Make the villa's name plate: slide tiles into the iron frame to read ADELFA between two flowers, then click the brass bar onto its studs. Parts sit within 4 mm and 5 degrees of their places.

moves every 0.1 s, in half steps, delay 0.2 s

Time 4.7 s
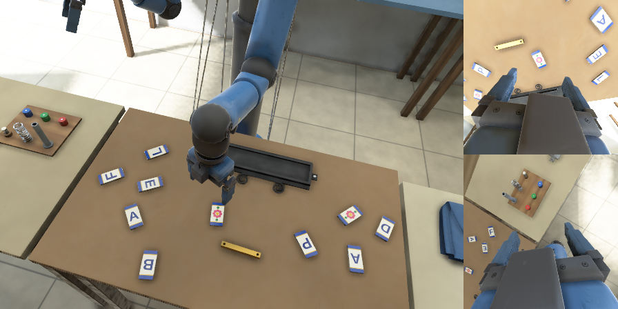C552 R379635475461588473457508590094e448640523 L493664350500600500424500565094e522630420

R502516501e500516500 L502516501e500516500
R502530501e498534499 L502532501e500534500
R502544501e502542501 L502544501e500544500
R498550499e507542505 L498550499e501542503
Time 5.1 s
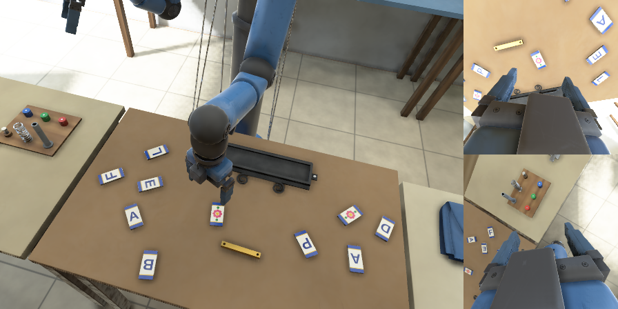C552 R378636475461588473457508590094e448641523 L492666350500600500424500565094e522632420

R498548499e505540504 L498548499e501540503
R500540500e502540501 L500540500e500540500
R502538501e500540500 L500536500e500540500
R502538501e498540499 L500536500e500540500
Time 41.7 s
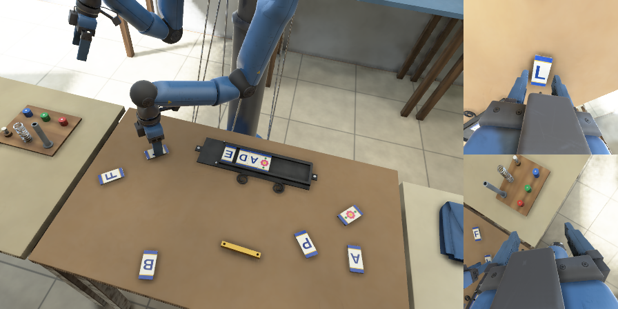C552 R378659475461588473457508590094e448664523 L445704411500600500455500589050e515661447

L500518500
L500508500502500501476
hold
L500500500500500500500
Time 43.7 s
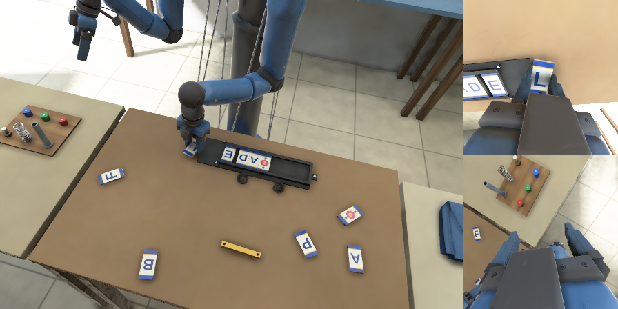C552 R378659475461588473457508590094e448664523 L480703413499600500412499548036e540665461

L530520500501486498500
L509522499
L500516500
L498506499498500499500
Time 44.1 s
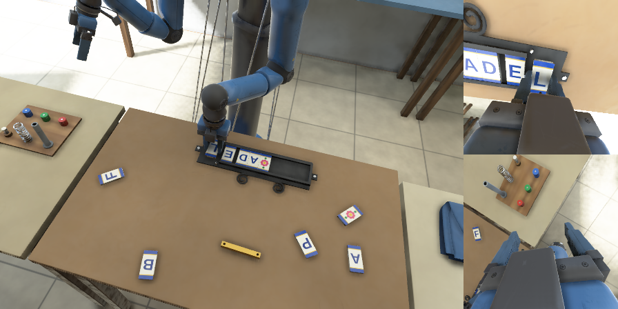C552 R378659475461588473457508590094e448664523 L494707413500600501403500526036e548664469

hold
hold
L506502500
L512504498
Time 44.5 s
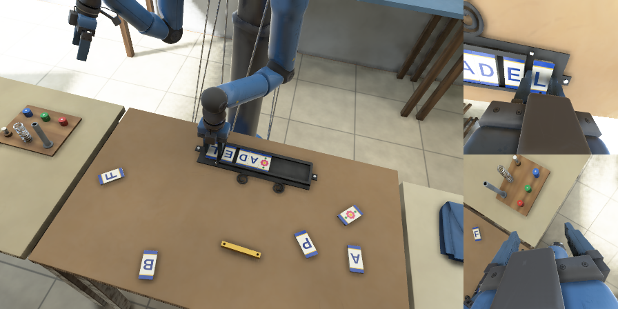C552 R378659475461588473457508590094e448664523 L493708413501600500403501526036e548664469

L517504496
L524502495
L532500492
L534498491
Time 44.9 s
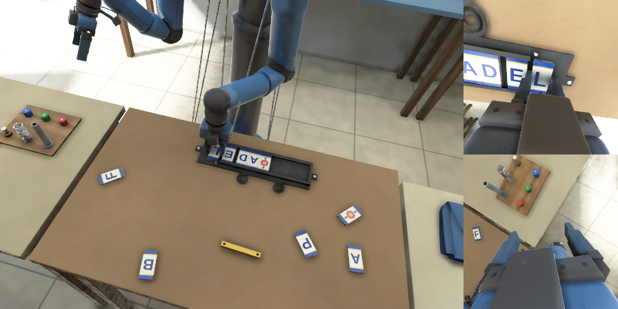C552 R378659475461588473457508590094e448664523 L495709413500600500403500526036e549663471

L534500491
L531500494
L522500494
L512500497500500500510
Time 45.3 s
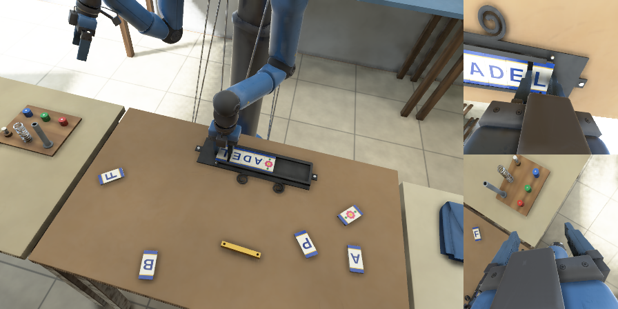C552 R378659475461588473457508590094e448664523 L503709411500600500403500526036e549663475

L505500498500500500508
hold
hold
hold
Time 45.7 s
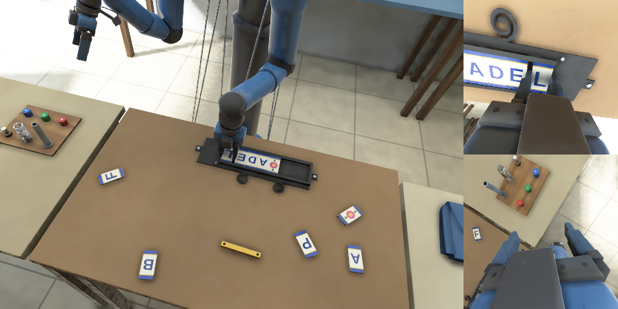C552 R378659475461588473457508590094e448664523 L506709410500600500403500526036e549662476

hold
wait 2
L502486501500500500506
L498474499
L481474494500504500500
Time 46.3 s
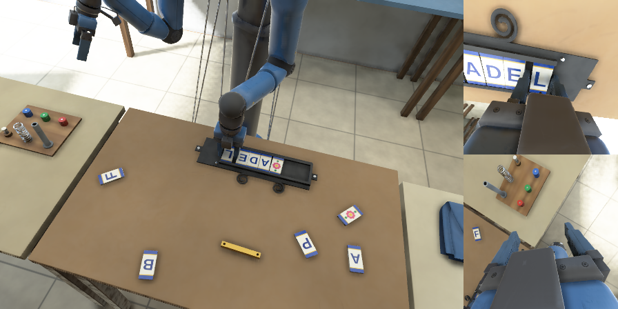C552 R378659475461588473457508590094e448664523 L506709410500600500403500526044e549663476

L461480490500510500500
L435486483500516500500
L414492477500522500500
L401498473502526501500
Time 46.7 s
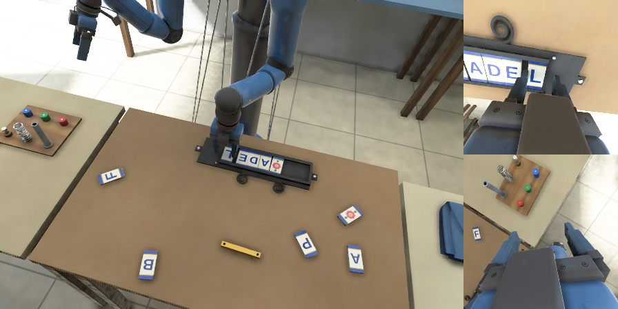C552 R378659475461588473457508590094e448664523 L500704409500600500405500531050e546664469

L392500472502528501500
L388498472499530502500
L390498473499530502500
L391500471499528502500
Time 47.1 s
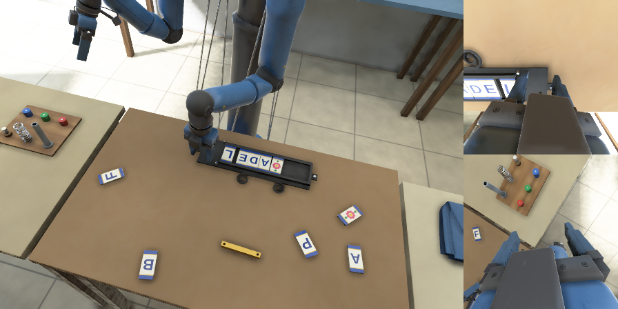C552 R378659475461588473457508590094e448664523 L481703403501600500412500547050e536665457

L391500471499528502500
L391498471502530501500
L391498471502530501500
L391498471499528502500
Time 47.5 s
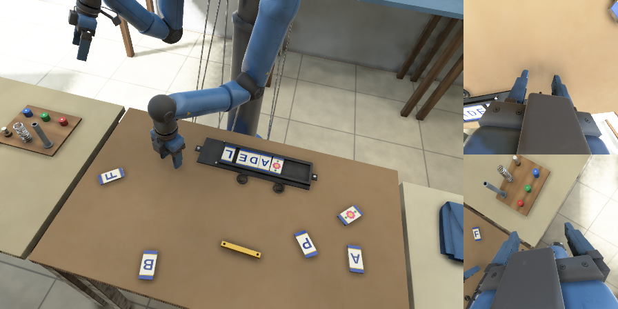C552 R378659475461588473457508590094e448664523 L456703397500600500424500565050e518662444

L391500471499528502500
L396500473499526502500
L408498476499524502500
L426498480499520502500
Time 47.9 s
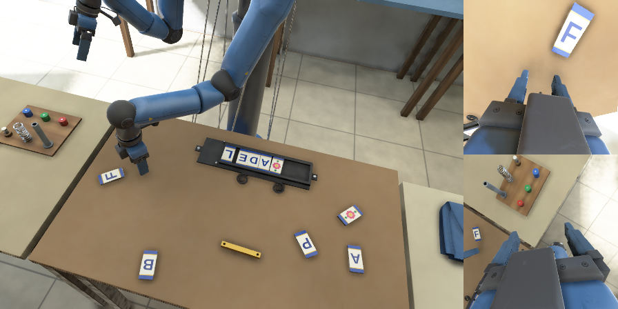C552 R378659475461588473457508590094e448664523 L432703391501600501440500580050e499652434

L446498484499516502500
L469500491
L484500496499504502500
L494500498
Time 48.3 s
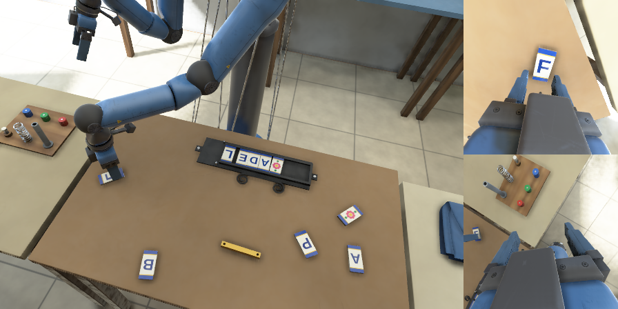C552 R378659475461588473457508590094e448664523 L415703386501600500453500588050e484640427

hold
hold
L498514499500502500500
L494526498
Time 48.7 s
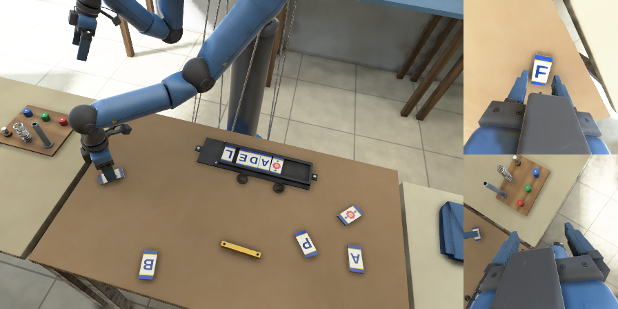C552 R378659475461588473457508590094e448664523 L413703386500600500455500589050e482638426

L494528500500502500500
L497526501
L500518500
L500508500500500500476
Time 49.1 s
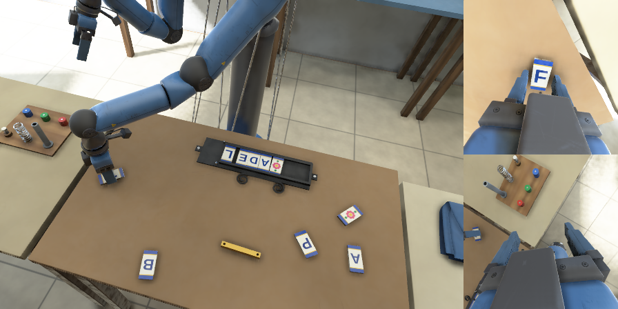C552 R378659475461588473457508590094e448664523 L412708386500600500456500590050e481637425

hold
hold
hold
hold
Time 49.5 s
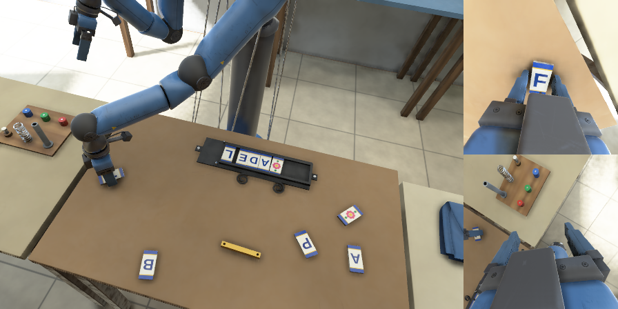C552 R378659475461588473457508590094e448664523 L412710385500600500456500590047e480636425

hold
L500498500
L500484500
L504472502
L519470506500494500500
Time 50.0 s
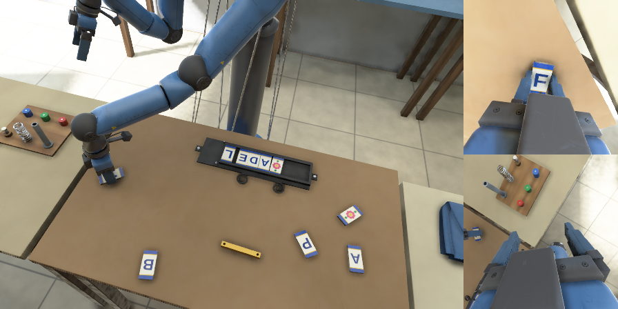C552 R378659475461588473457508590094e448664523 L412709385500600500456500590036e480636425

L540474513500488500500
L569484523500480500500
L592492530500472500500
L606498536500468500500
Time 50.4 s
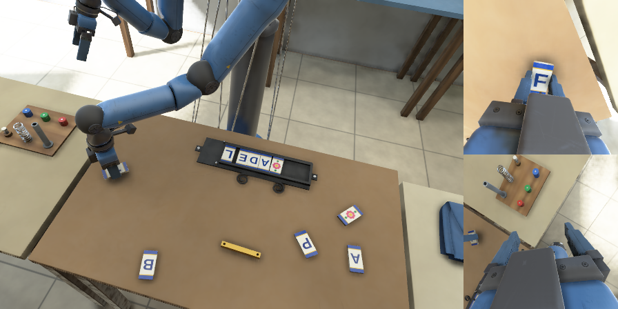C552 R378659475461588473457508590094e448664523 L420703388500600500449500586036e489646430

L612500539501466498500
L615500540501464498500
L616500538501464498500
L616502538501466498500
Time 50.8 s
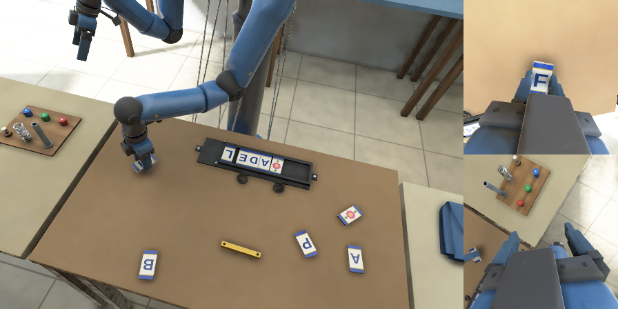C552 R378659475461588473457508590094e448664523 L441703395499600500431500573036e505656438

L614502539501466498500
L615502540500464500500
L614502538500464500500
L608502537501468498500
